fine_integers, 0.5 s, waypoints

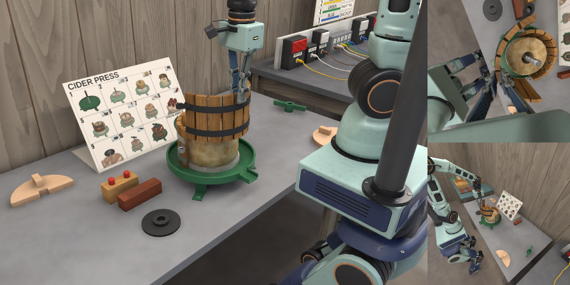R 338 99 312, -1 1 -100, 100 -4 -1, 10. Base. Camera -253 772 671, 62 -61 -49, -70 -71 1
33767,9892,31205,-22613,-21639,6,1041,0,0,0

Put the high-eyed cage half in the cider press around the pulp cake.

33602,8012,22011,-22156,-22338,126,0,-14,-23,-1
